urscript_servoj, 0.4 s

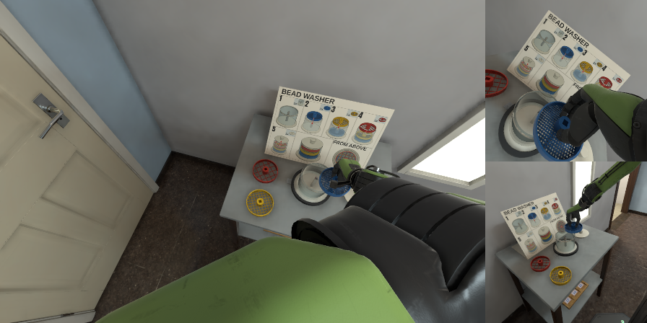R joints -44 55 104 -39 83, 267 -467 155, -1 1 -100, 80 -59 -1, 20, tips 15 27 124, 24 62 125, 6 62 125, -10 43 56. Torso joints 909. Base. Camera 110 -28 885, 44 -20 -88, -42 -91 0
servoj([-0.7680, 0.9642, 1.8070, -0.6805, 1.4517])
rq_move(201)
set_thumb([0.015, 0.027, 0.124])
set_index([0.024, 0.062, 0.125])
set_middle([0.006, 0.062, 0.125])
set_ring([-0.010, 0.043, 0.056])
set_torso([0.909])
set_base([0.000, 0.000, 0.0000])

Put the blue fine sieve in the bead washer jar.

servoj([-0.7264, 0.9200, 1.7829, -0.6854, 1.4045])
rq_move(240)
set_thumb([0.017, 0.041, 0.121])
set_index([0.023, 0.055, 0.123])
set_middle([0.006, 0.057, 0.123])
set_base([0.000, 0.000, 0.0005])
